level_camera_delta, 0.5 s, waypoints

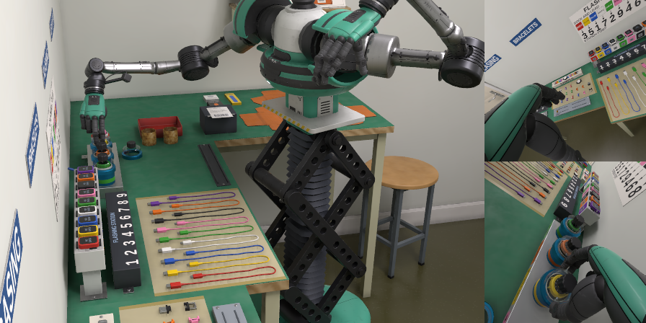R -441 730 1884, 0 100 0, 11 0 -99, 55, tips 15 13 124, 24 82 126, 6 84 126, -10 40 65, -21 39 60. L 206 356 1293, 0 100 0, 88 0 48, 96, tips 15 12 123, 21 -106 124, 4 -106 125, -13 -107 122, -28 -104 102. Base. Camera 1634, 0 39 92, 100 0 0

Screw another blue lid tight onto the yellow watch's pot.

R499502499501602499481t502530494i499483497m499483496r500500495l501501496 L500500500 B500500500
